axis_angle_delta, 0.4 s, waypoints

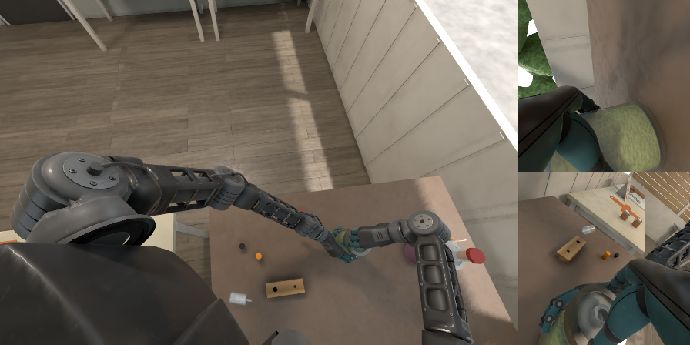R 488 -156 179, 0 1 -100, -86 51 0, 67, tips 15 -10 123, 15 100 125, 7 44 74, -10 40 66. L 486 -157 63, 79 -36 -49, 42 91 0, 96, tips 14 12 123, 21 -103 125, 4 -98 126, -12 -97 122. Base. Head 52 69. Camera 195 44 921, 22 28 -93, 78 -62 0

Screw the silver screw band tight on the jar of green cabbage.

right position: 0.0 0.1 -0.2; rotation: -0.10 0.01 -1.00 2.8; gripper: 4.9; thumb: 0.0 1.8 0.4; index: 0.1 -1.8 0.2; middle: 0.0 0.0 -0.2; ring: 0.0 0.0 -0.2
left position: 0.0 0.0 0.0; rotation: 0.95 -0.22 -0.23 0.2; gripper: 8.3; thumb: -0.2 -2.2 0.5; index: -0.1 1.1 0.3; middle: 0.0 0.7 0.0; ring: 0.0 0.4 0.0
base: 0.0 0.0 0.0
